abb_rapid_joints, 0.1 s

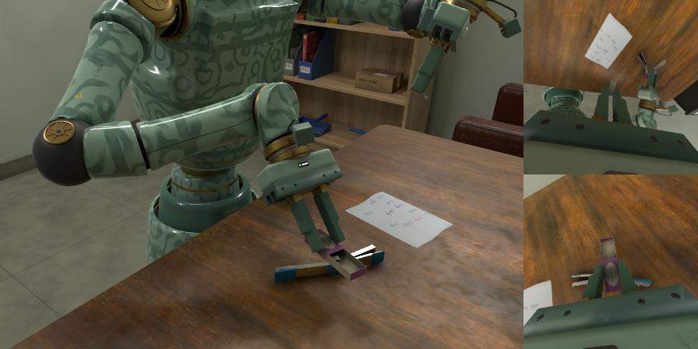R joints 51 55 -51 128 53 -108 -68, 547 -293 66, 67 -22 -71, -33 -94 -2, 26. L joints 96 9 -58 74 138 -127 -58, 546 -21 227, -18 -38 -91, 23 -91 34, 9. Torso joints 200. Camera 818 -778 445, -56 70 -45, 78 63 1
T_ROB_R: MoveAbsJ [51.1,54.9,-51.3,128.1,53.3,-108.4,-68.4], vmax, fine, tool0;
T_ROB_R: g_MoveTo 26.4;
T_ROB_L: MoveAbsJ [96.2,9.2,-57.6,74.3,138.3,-127.1,-57.8], vmax, fine, tool0;
T_ROB_L: g_MoveTo 8.7;
Set_torso [199.7];

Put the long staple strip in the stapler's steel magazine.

T_ROB_R: MoveAbsJ [50.5,50.6,-49.1,121.8,57.8,-123.8,-52.3], vmax, fine, tool0;
T_ROB_R: g_MoveTo 21.4;
T_ROB_L: MoveAbsJ [98.9,9.8,-58.9,78.1,138.7,-131.6,-61.3], vmax, fine, tool0;
T_ROB_L: g_MoveTo 7.1;
